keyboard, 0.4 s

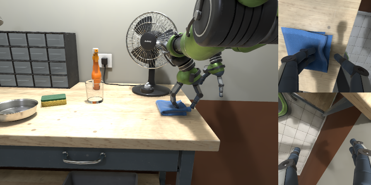R 400 259 955, -5 97 22, -51 -21 84, 126, tips 0 -75 146, 12 74 147, -12 74 147. L 186 251 667, -5 100 0, 100 5 3, 48, tips 0 33 145, 12 -32 146, -12 -32 146. Camera 1180, 1 29 96, 100 -2 0

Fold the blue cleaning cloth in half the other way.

L> x15 thumb 0 -6 0 index 0 6 0 middle 0 5 0
